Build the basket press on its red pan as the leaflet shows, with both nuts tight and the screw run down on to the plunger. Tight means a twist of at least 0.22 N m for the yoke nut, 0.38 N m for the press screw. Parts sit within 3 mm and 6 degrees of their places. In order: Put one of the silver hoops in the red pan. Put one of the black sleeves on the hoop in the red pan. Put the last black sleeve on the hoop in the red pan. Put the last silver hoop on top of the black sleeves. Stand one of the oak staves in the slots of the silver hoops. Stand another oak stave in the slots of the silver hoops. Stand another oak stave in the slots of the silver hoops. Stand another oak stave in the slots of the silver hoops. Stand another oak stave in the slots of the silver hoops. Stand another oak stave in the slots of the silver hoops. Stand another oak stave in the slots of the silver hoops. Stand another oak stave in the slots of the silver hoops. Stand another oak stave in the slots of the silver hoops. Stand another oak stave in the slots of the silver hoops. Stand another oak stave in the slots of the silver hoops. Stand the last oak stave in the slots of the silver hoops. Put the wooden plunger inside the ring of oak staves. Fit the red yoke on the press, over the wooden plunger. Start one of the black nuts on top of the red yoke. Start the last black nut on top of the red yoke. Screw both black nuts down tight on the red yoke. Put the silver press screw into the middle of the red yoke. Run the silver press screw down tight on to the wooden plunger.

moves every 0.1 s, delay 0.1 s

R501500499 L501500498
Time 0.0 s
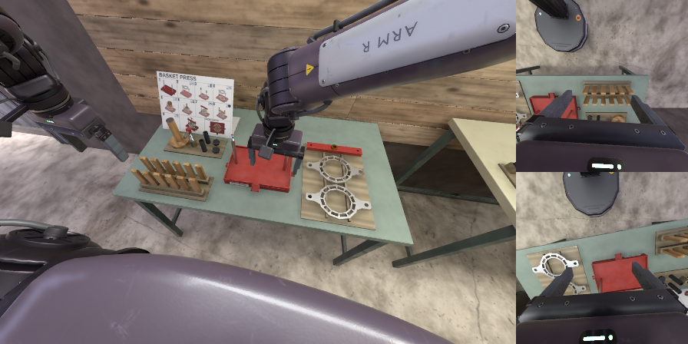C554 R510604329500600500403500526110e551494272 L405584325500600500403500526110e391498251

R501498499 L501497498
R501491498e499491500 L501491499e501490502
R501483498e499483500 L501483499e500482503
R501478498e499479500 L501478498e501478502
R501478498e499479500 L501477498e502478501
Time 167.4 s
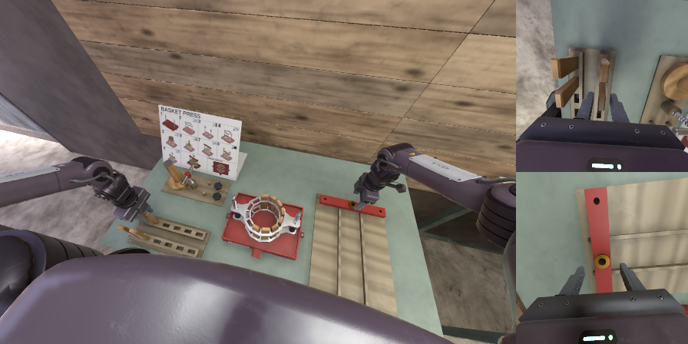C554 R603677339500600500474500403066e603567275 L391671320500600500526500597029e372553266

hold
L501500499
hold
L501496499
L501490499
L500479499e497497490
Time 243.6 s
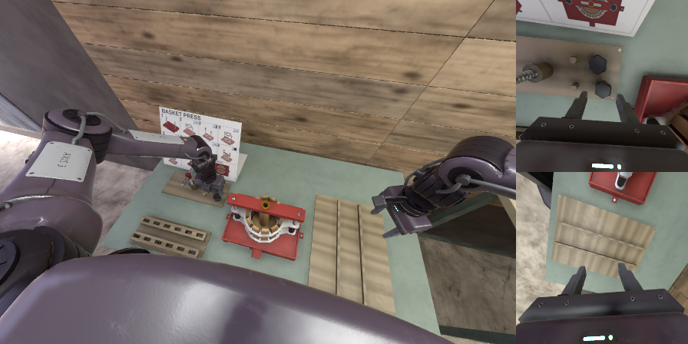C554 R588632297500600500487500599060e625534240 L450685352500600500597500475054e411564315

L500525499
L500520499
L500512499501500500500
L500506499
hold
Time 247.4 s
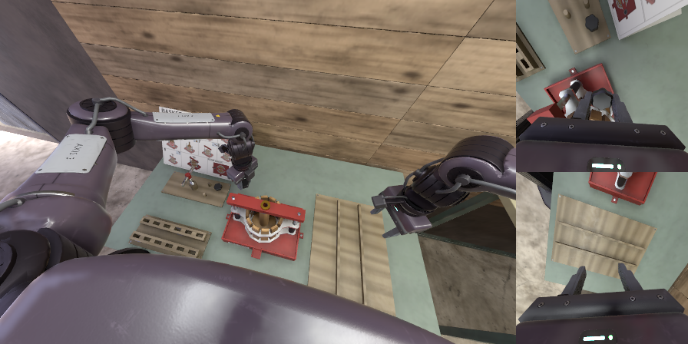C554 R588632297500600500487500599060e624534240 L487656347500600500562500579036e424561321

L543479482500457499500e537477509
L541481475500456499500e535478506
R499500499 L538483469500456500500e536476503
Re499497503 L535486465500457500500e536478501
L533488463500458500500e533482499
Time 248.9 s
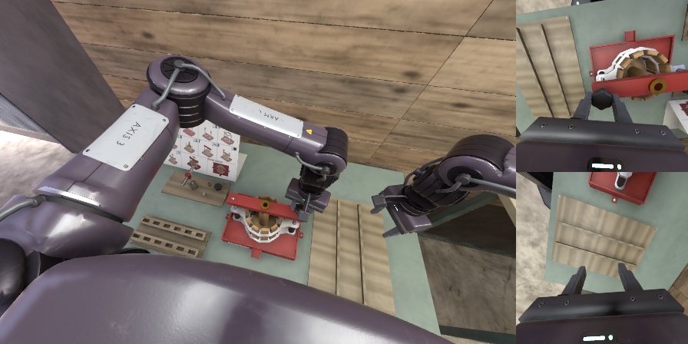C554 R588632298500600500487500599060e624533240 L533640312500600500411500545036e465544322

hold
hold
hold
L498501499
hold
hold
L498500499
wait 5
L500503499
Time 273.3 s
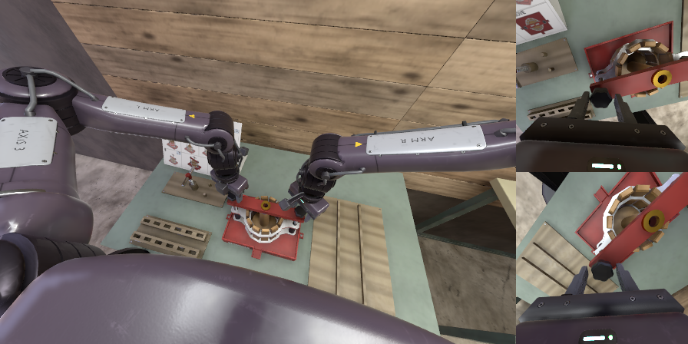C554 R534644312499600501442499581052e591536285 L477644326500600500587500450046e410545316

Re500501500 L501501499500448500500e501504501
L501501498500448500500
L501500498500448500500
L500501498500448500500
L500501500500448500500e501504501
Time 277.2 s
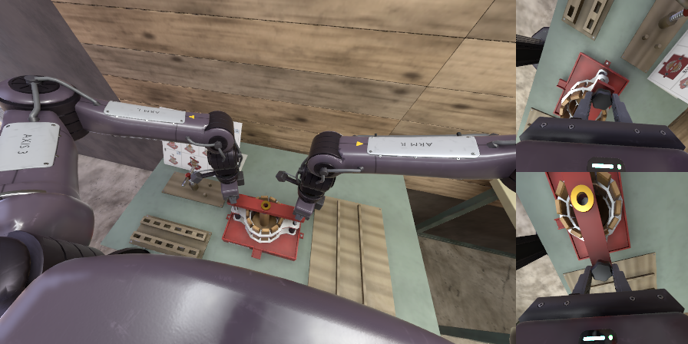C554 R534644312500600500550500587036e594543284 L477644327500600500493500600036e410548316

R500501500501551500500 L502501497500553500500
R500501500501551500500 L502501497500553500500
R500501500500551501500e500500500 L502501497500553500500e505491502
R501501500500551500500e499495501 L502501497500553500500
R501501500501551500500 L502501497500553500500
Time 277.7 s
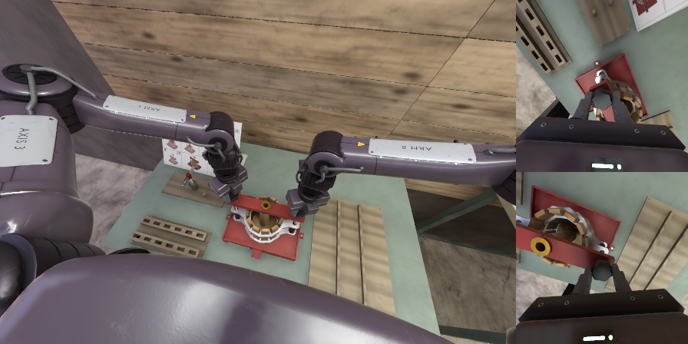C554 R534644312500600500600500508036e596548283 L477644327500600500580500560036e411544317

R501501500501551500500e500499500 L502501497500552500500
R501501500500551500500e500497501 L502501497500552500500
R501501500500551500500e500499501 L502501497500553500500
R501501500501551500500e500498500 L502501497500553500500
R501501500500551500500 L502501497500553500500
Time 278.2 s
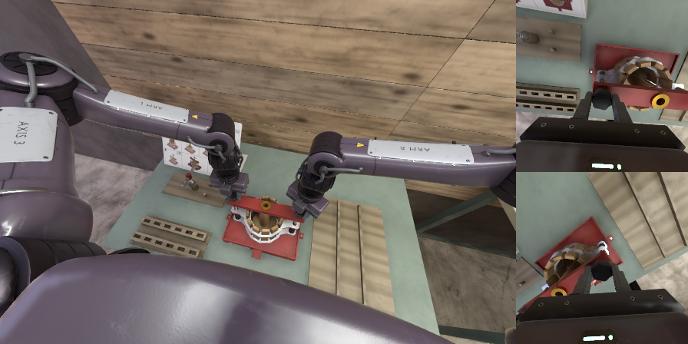C554 R534645311500600500563500423036e596549283 L477645327500600500594500467036e413541317

R501501500500551500500e499498500 L501501497500553500500e503498501
R501501500501551500500e499494501 L501501497500553500500
R502501500500551500500 L501501497500552500500
R502501500500551500500e501501500 L501501497500552500500e499503500
R502501500501550500500e500498500 L501501497500553500500
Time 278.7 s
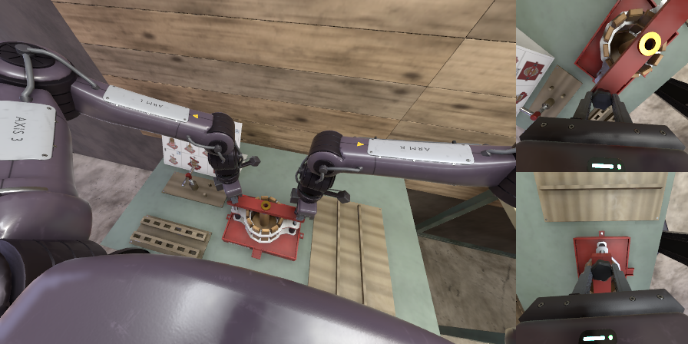C554 R534644312500600500472500404036e596549283 L477644327500600500525500403036e414537317

R501501499500551500500e501502500 L501501497500553500500
R501501499500551500500e500497501 L501501497500552500500e499502500
R501501499501551500500 L501501498500552500500
R501501499500551500500e502504500 L501501498500553500500
R501501499500551501500 L501501498500553500500
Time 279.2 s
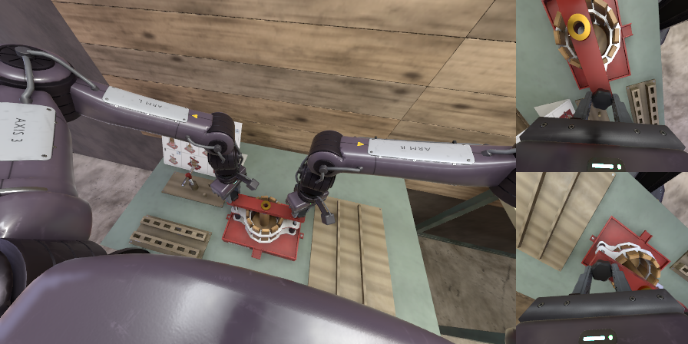C554 R534644312500600500405500468036e596549283 L477644327500600500432500426036e414538317

R501501499500539500500 L501501498500540500500
R501501499500518500500 L501501498500519500500
hold
hold
R501501499500499500510 L501501498500498500510
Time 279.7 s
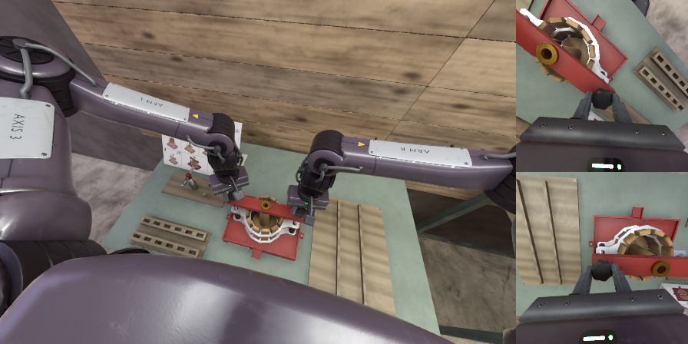C554 R534644312500600500401500513036e597552283 L477644327500600500406500465036e415536317

R501501499500497500500 L501501498500497500500
R501501499501496500500 L501501498500496500500
R501501499501493500500 L501501498500493500500
R500501498500476500500 L501501498500476500500
R500501498500457500500e497489502 L501501498500457500500
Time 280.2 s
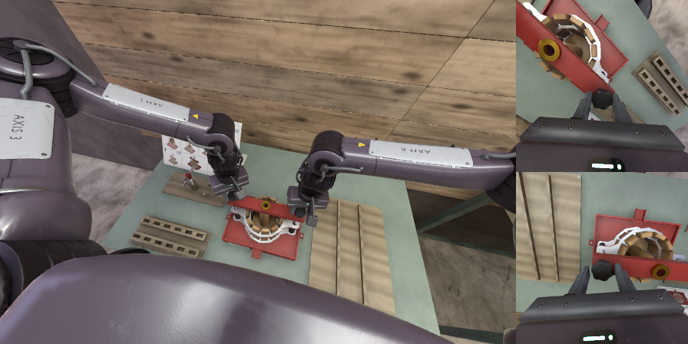C554 R534644312500600501400500502046e597551282 L477644327500600500411500455036e415536317

R500501498500449500500 L501501498500449500500
R500500499500448500500 L501501498501447500500
R500500499500448500500e496488502 L501500499501447500500
R501500499500448500500 L501500499500448499500
R500501499500448500500e493486503 L500501499500448499500
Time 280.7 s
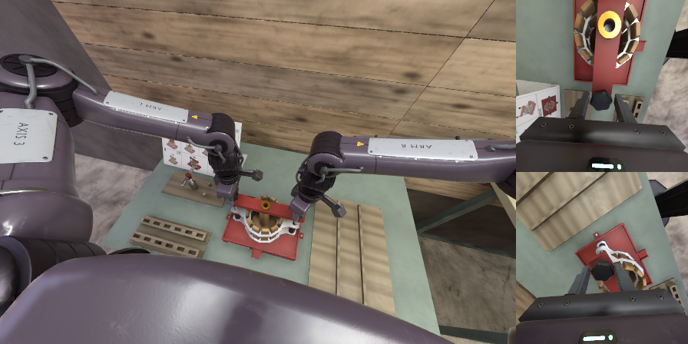C554 R534644312500600500442500419046e595546284 L477644326500600501486501401046e413541317

R500501499500448500500 L500501499500448500500
R501500499501448500500 L500501499500448500500
R501501498501448500500e493486502 L500500499500448500500e500505499
R500501498501448500500 L500500499500448500500
R500500499500448500500 L500500499500448500500
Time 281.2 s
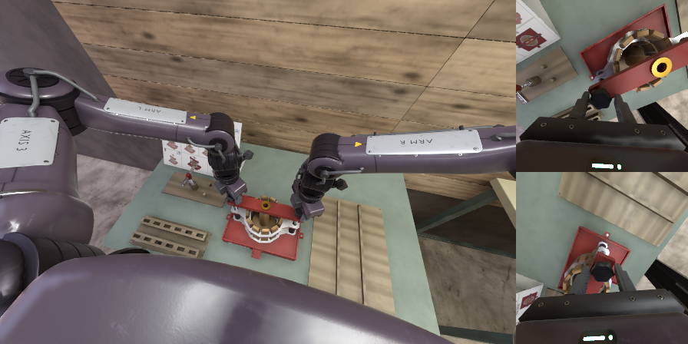C554 R534644312500600501536501407046e592539284 L477644326500600500575500434046e410545317

R500500499500447499500 L500501499500448500500
R500501499500448499500e490485502 L500501499500448500500e500504501
R500501499500448500500 L500501499500448500500
R501500499500448500500 L501500499500448500500
R501500498500448500500e491484500 L501500498500448500500
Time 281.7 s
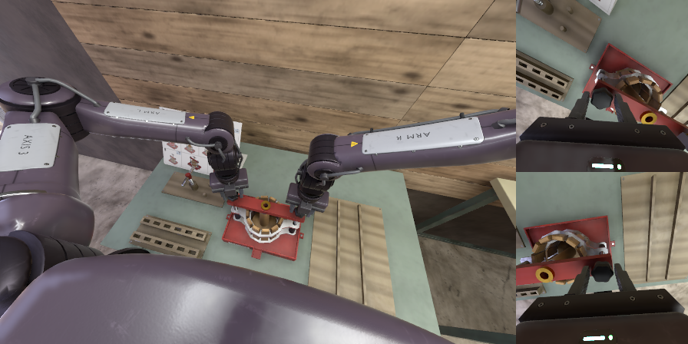C554 R534644312500600500598500480046e588531285 L477644327500600500596500527046e409549316

R500501499501448501500 L500501498500449500500e502499502
R500501499500448500500e496493500 L500501499500449500500e503494502
R501501498500448500500e499499500 L501500499500448500500
R501501499500448500500e501500500 L501500499500448500500
R501500499501448500500e498498500 L500501498500448500500e502500501
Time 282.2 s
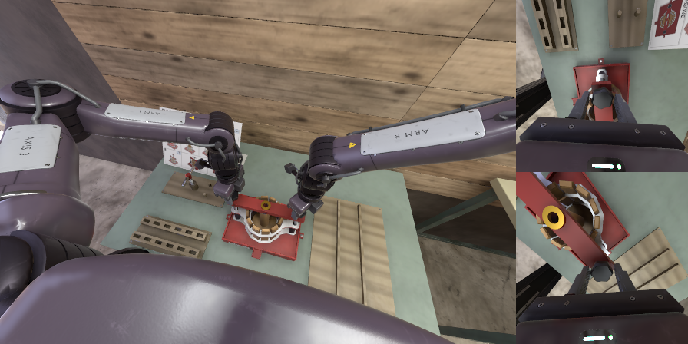C554 R534644312500600500571500571046e584526286 L477644326500600500531500595046e409550316

R500500499501447500500e499500500 L500501499500448500500e503496502
R500501498500447500500e501502500 L501500499500448500500
R501501498500448500500e500501500 L501500499500448500500
R501500499500448500500e500500500 L500501498500448500500e501499501
R500500499500448500500e499499500 L500501498500448500500e502495501
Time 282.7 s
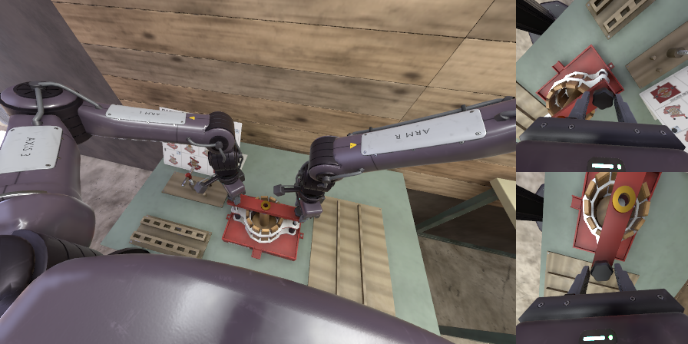C554 R534644312500600500479499598046e584526285 L477644327500600500438500578046e409550316

R500501499500452500500 L501500499500452500500
R500501499500470500500 L500500499500470500500
R500501499500489500500
hold
L501501498500500500500
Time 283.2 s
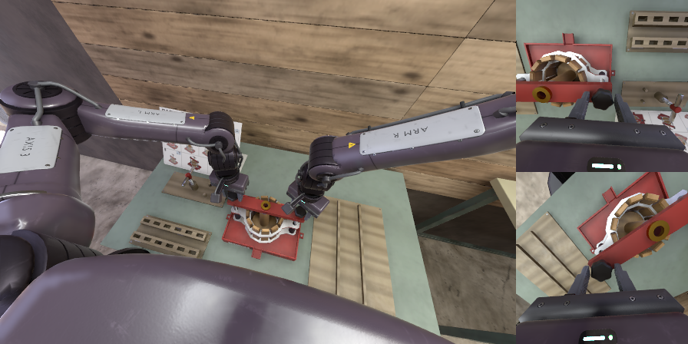C554 R534644312500600500429500570046e583524286 L477644326500600500405500533046e409550316

hold
hold
R501500498501502500460 L501500499500502500460
R501500498501503500460 L500500499500503500460
R500501499500503500460 L500500499500503500460
R500501499500507500500 L500501499500507500500
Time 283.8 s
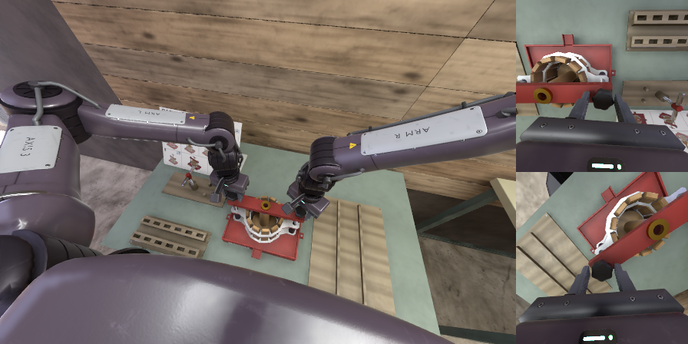C554 R534644312500600501431499573046e583524285 L477644326500600500406500535041e409550316

R500501499500524500460 L502501498500524500463e503495502
R500501499500542500490 L502501498500542500500
R500501499500550500490 L502501498500551500500
R500501499500552501490 L502501498500553500500e504493502
R500501500500552501500 L502501498500552500500
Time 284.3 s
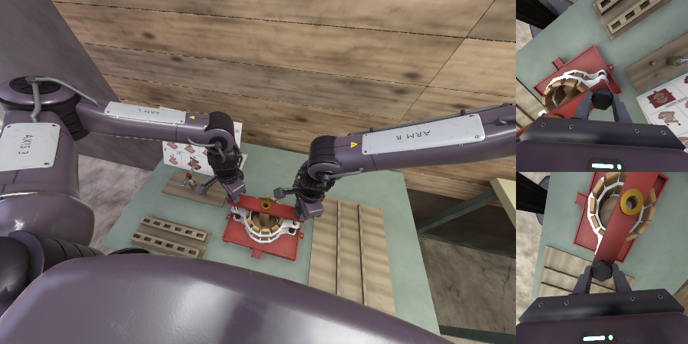C554 R534644312500600500488500599036e586529285 L477644327500600500446500584036e410548316

R500501500500552501500 L503501498500552500500e504492502
R500501500500552501500e507512499 L503501498500553500500
R500501500500551501500 L503501497500553500500
R500501500501551501500 L503501497500552500500
R500501500501552501500 L503501497500552500500
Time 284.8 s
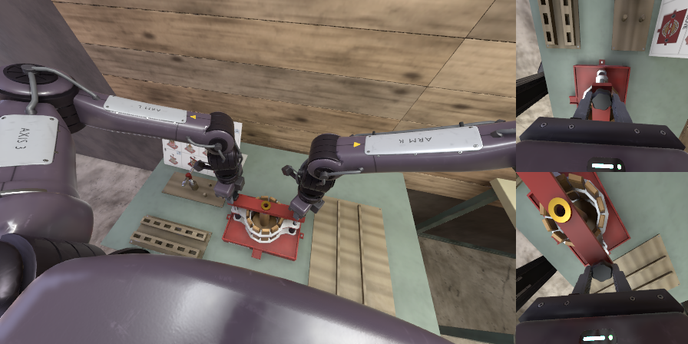C554 R534644311500600500575500566036e591536285 L477644327500600500540500591036e411544317

R500501500500552501500 L503501497500553500500e506490502
R500501500501552501500 L502501497500553500500
R500501500501552501500e505511498 L502501496500553500500
R501501500500552501500 L502501496500553500500
R501501500501551501500 L502501496500552500500
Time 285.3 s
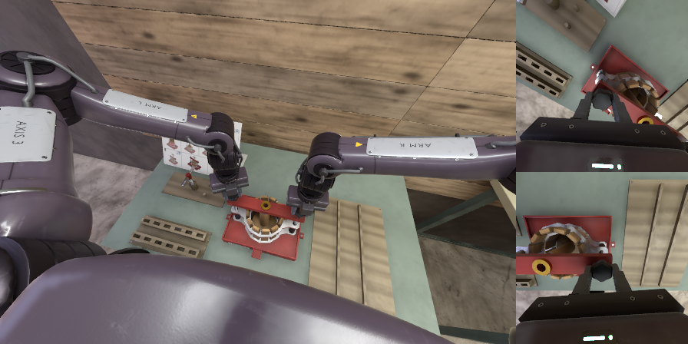C554 R534644311500600500596500474036e594544284 L477644327500600500599500516036e413540317

R501501500501552500500 L502501496500552500500e502499501
R501501500501552500500 L502501496500553500500e502499501
R501501500501551501500e500499500 L501501496500553500500e503498501
R501501500501551501500 L501501496500553500500e500501500
R502501500501552500500e501501499 L501501497500552500500e503501501
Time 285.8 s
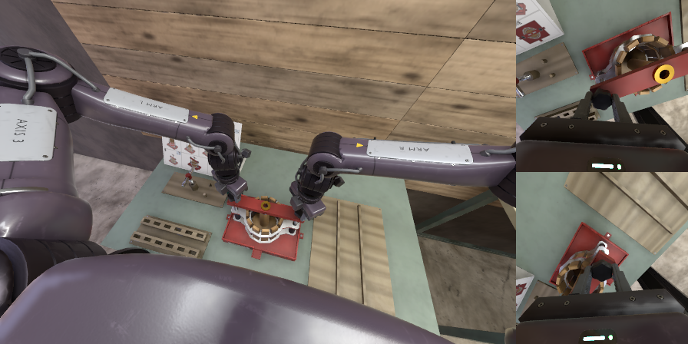C554 R534645311500600500532500405036e596549283 L477645327500600500568500427036e414539317

R502501500501552500500e500496500 L501501497501552500500
R502501500501551500500 L501501497501553500500e500501500
R502501500500551500500e500499500 L501501497501553501500
R502501499500552500500e499497500 L501501497501552500500e504497501
R501501499501552500500 L501501498500552500500e498503500
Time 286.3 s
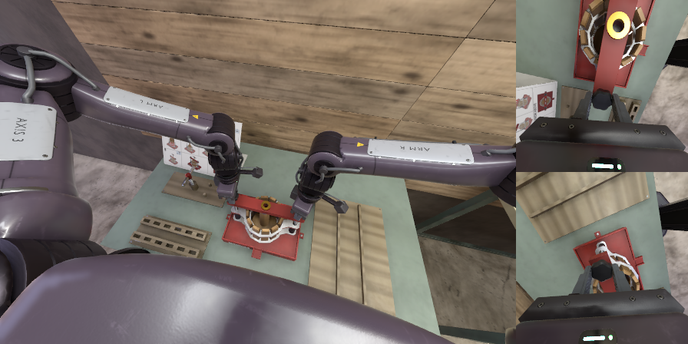C554 R534645312500600500439500421036e596549283 L477645327500600500476500403036e414538317

R501501499500551500500e501502500 L501501498500553500500
R501501499500551500500e500498501 L501501498501553500500
R501501499500548500500 L501501498501548500500
R501501499500530500500 L501501498500530500500
hold
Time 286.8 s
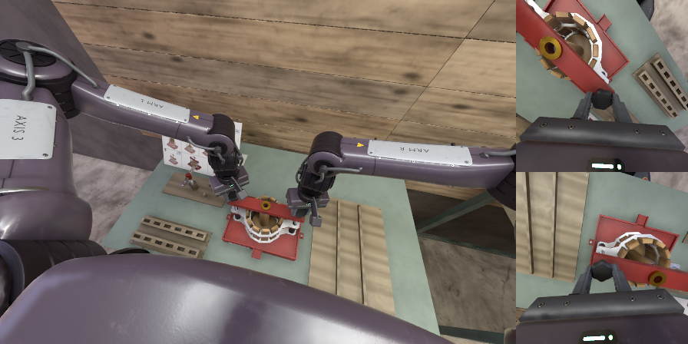C554 R534645312500600500400500500036e596550283 L477645327500600500408500460036e415537318

hold
hold
R501501499500499500510 L501501498500498500510
R501501499500497500500 L501501498500497500500
R501501499500496500500 L501501498500496500500
R501501499500493500500 L501501498500493500500
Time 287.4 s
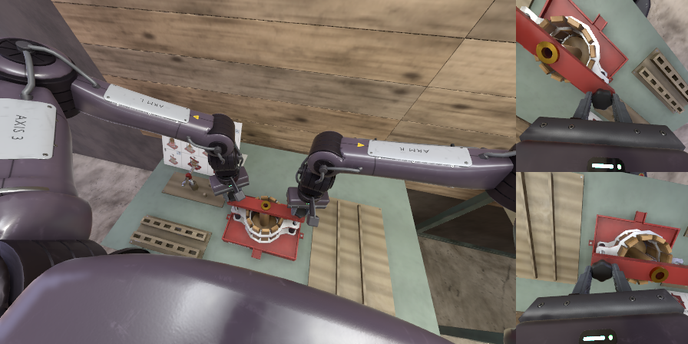C554 R534645312500600500400500501036e596551283 L477645327500600500407500463036e415536318

R501501499500477500500e497490502 L501501498500476500500
R500500498500458500500 L501500499500457500500
R499500498501450500500 L500500499500449500500
R500501499501449500500 L499501499501448500500
R500500499500449500500e496486502 L500501499501448500500
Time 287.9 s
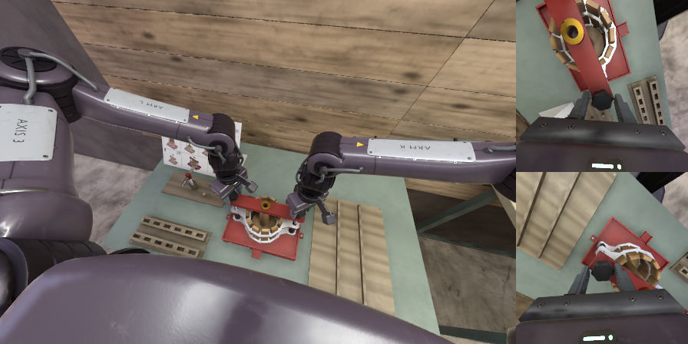C554 R534645312500600500414500449046e595546283 L477645326500600500441500419046e413539317

R501500499500449500500 L501501499500448499500
R501501499500449499500 L500501499500448500500
R500501499500448499500e492486503 L500501499500448500500
R500501499500448500500 L500500499500448500500
R500500498500449500500 L500500499500448500500e499503500
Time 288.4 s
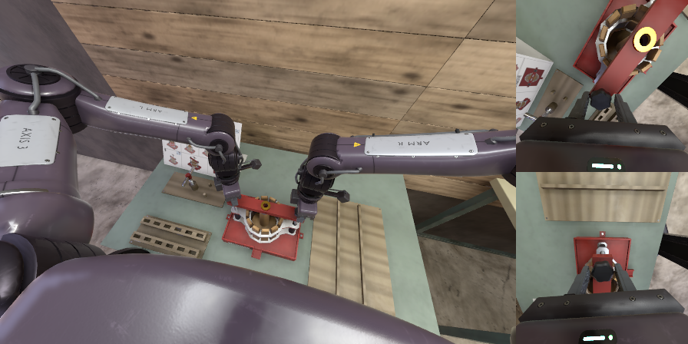C554 R534645312500600500495500400046e592540285 L477645326500600500535500406046e411545317

R500500498500449500500 L500500499501449500500
R501501499501449500500e492485501 L501501498500449500500
R501501499501449500500 L501501498500448500500
R500500499500449500500 L500500499500448500500
R500500499500449500500e489485501 L500500499500448500500
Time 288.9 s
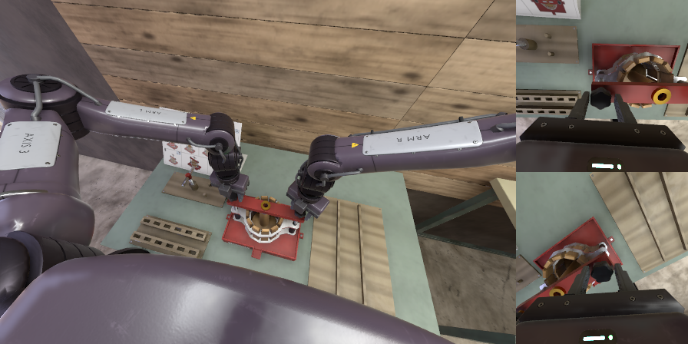C554 R534645312500600501580500440046e588532285 L477645326500600500597500478046e410548316

R501501499500448500500 L500501499500448500500
R500501499500448500500e494491500 L500501499500448500500e500503500
R500501498500449500500e497496500 L501501499500448500500e502497501
R501501498500449500500e500499500 L501500499501449500500e503494502
R501500499501449500500e500499500 L501500498500448500500
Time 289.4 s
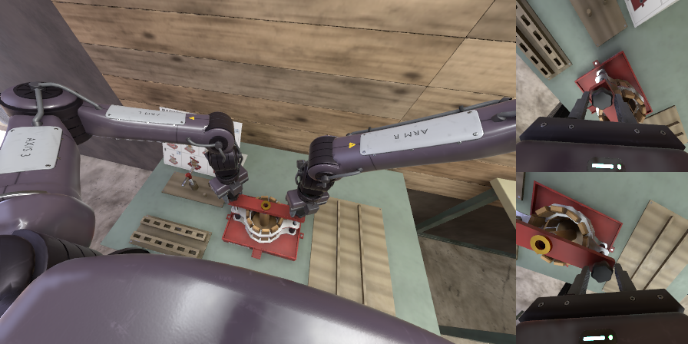C554 R534645312500600500595500533046e584527286 L477645327500600500572500569046e409550316

R501500499501449500500e501503500 L501500498500448500500
R500501498500449500500 L500501499500448500500e501500501
R500501498500449500500e500500500 L500501499500448500500e502496501
R500500499500448500500 L500500499500448500500
R501501499500449500500e500501500 L501501498500449500500
